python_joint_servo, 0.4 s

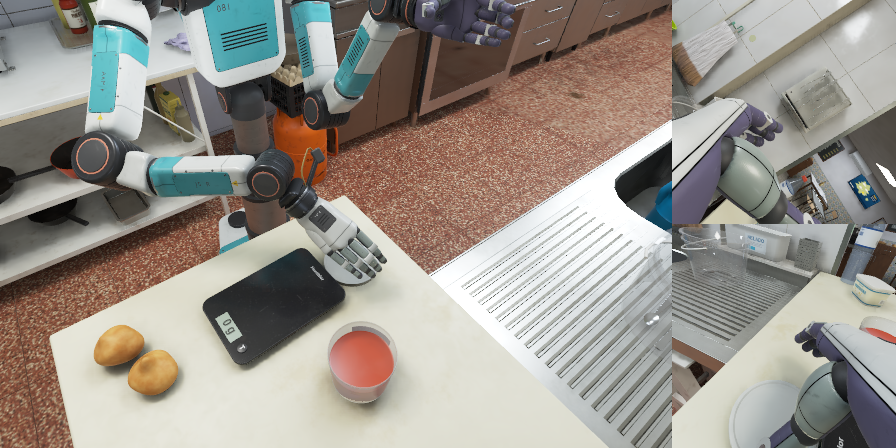R joints 40 35 -53 99 39 -51 55, 560 -40 67, 1 46 -89, 99 10 6, 93, tips 15 -29 110, 21 123 106, 4 124 110, -13 124 107, -30 118 84. L joints 27 -11 5 132 5 -61 81, 558 152 457, 75 -63 17, -64 -77 -1, 93, tips 15 10 122, 21 -103 119, 4 -105 123, -13 -106 119, -28 -102 98. Torso joints 523. Camera 960 -368 672, -56 39 -73, 57 82 0
right.servo_j([0.701, 0.608, -0.926, 1.731, 0.676, -0.890, 0.955])
right.gripper.move(0.093)
right.move_thumb(0.015, -0.029, 0.110)
right.move_index(0.021, 0.123, 0.106)
right.move_middle(0.004, 0.124, 0.110)
right.move_ring(-0.013, 0.124, 0.107)
right.move_little(-0.030, 0.118, 0.084)
left.servo_j([0.479, -0.199, 0.092, 2.312, 0.080, -1.065, 1.421])
left.gripper.move(0.093)
left.move_thumb(0.015, 0.010, 0.122)
left.move_index(0.021, -0.103, 0.119)
left.move_middle(0.004, -0.105, 0.123)
left.move_ring(-0.013, -0.106, 0.119)
left.move_little(-0.028, -0.102, 0.098)
torso.move(0.523)

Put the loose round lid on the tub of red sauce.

right.servo_j([0.700, 0.609, -0.936, 1.724, 0.696, -0.872, 0.925])
right.move_index(0.021, 0.122, 0.107)
right.move_middle(0.004, 0.123, 0.111)
right.move_ring(-0.013, 0.125, 0.107)
right.move_little(-0.029, 0.118, 0.085)
left.servo_j([0.478, -0.200, 0.091, 2.310, 0.080, -1.062, 1.420])
